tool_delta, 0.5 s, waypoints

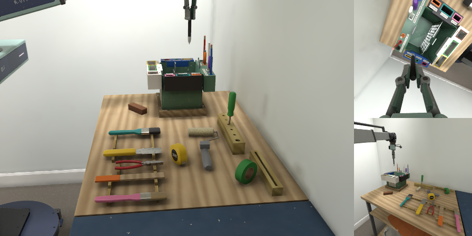R 53 194 1448, -1 100 1, -81 0 -58, 12. Base. Camera 560, 0 41 91, 100 0 0

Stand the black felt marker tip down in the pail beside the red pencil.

R503428572500501501488
